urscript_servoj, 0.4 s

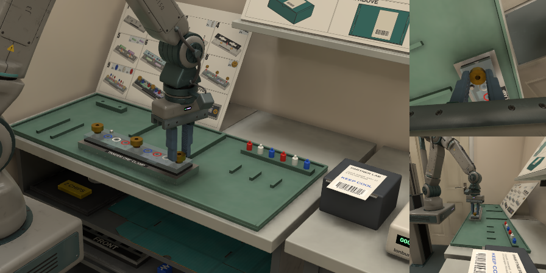R joints 26 21 7 122 -5 37 92, 444 -143 64, 0 -1 -100, -95 31 0, 25. Torso joints 451. Camera -498 -769 620, 78 47 -42, 53 -85 4
servoj([0.4618, 0.3617, 0.1273, 2.1359, -0.0839, 0.6483, 1.6122])
rq_move(197)
set_torso([0.451])

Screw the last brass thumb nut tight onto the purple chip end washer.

servoj([0.2478, 0.3561, -0.1217, 2.1454, 0.0639, 0.6354, 2.4412])
rq_move(255)
